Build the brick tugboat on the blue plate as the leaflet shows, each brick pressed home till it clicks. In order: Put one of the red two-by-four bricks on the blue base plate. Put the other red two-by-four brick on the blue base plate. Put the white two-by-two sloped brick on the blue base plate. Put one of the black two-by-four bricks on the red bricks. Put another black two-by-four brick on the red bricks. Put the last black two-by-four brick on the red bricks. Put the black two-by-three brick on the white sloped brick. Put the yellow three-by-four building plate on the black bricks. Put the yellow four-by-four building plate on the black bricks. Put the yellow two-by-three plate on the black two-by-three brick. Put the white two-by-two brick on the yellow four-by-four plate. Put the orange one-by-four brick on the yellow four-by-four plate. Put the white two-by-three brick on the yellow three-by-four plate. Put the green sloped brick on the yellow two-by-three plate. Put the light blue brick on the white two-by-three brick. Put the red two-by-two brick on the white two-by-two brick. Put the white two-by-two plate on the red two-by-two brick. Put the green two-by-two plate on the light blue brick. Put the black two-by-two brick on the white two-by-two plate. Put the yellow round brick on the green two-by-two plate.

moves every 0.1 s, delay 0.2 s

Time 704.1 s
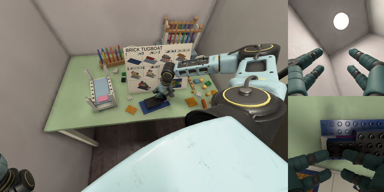C557 R537650349500600501407500464019t519482608i519517609m481515607r481485607e596558320 L427539252515405527581527552046t519531631i519468631m481469631r481531631e463610178 E466557

R456491481500521500500m500501501r500499501
R439496474500528500500m500501501r500499501
R428499469500533500500
R422501467500536501500
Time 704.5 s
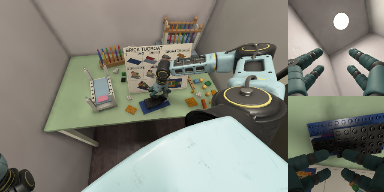C557 R527645345500600501402500479020t519482609i519518609m481516609r481484609e594558322 L427539252515405527581527552046t519531631i519469631m481469631r481531631e462610178 E466557

R424504467500536501500e440527520
R429508469500534501500e439526514
R439512473500529501500e444523508
R450515478500524501500
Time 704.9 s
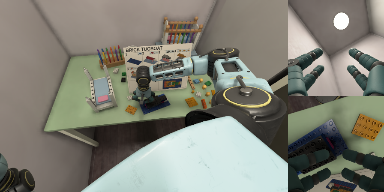C557 R503645335501600500402501518019t519482609i519518609m481517609r481483609e578567330 L427539252514405527581527552046t519531631i519469631m481469631r481531631e463610178 E466557

R465519484500517501500
R480523490500511501500
R490521495
R497514498
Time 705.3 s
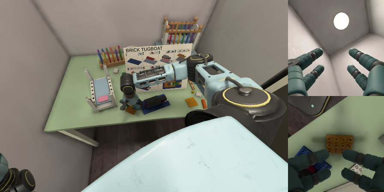C557 R487651328501600500410501543019t519482609i519518609m481517609r481483609e561574332 L427540252514405527581527552046t519531631i519468631m481469631r481531631e463610178 E466557

hold
hold
hold
hold
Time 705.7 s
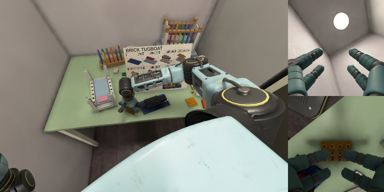C557 R485655328500600500411500546019t519482609i519518609m481517609r481483609e558577331 L427540252515405527581527552046t519531631i519468631m481469631r481531631e463610178 E466557

R500506499
R499512499500501500500
R499516499
R500517500
R500514499
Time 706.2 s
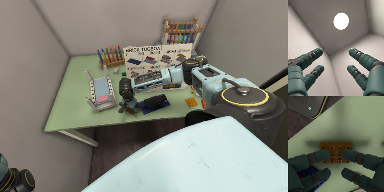C557 R485657328500600500411500546019t519482609i519518609m481517609r481483609e557578330 L427540252515405527581527552046t519531631i519468631m481469631r481531631e463610178 E466557

R501511500
R500507499
R500506500
hold
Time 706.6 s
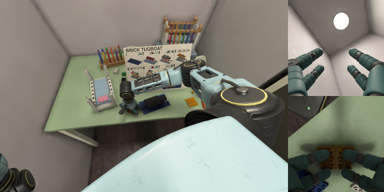C557 R485661328500600500411500546019t519482609i519518609m481517609r481483609e556580329 L427540252515405527581527552046t519531631i519468631m481469631r481531631e463610178 E466557

hold
hold
Rt500502498i500497498m500497498r500504498
Rt500508495i500488493m500488493r500512492
Rt500513490i500482486m500482486r500519485
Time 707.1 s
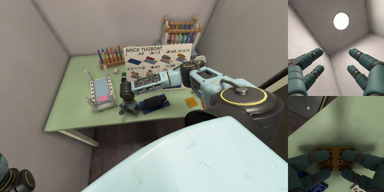C557 R485662328500600500411500546019t519483609i519517608m481516608r481483609e556580329 L427540252515405527581527552046t519531631i519469631m481469631r481531631e463610178 E466557

Rt500513490i500481484m500480483r500520483
R501500499
R501497499
R500492499
R500486500
R500483499
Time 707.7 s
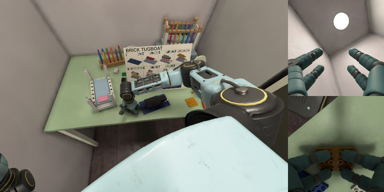C557 R485662328500600500411500546015t519484608i519515607m481515608r481485608e556580329 L427540252515405527581527552046t519531631i519468631m481469631r481531631e463610178 E466557

R500483499
R500487500
hold
hold
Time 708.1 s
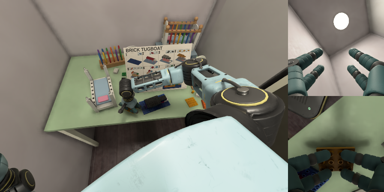C557 R485656327500600500411500546015t519484608i519515607m481515608r481485608e557579330 L427540252515405527581527552046t519531631i519469631m481469631r481531631e463610178 E466557

hold
hold
R504490500500502500500
R509480502500504500500
R524474506500512500500e526483504
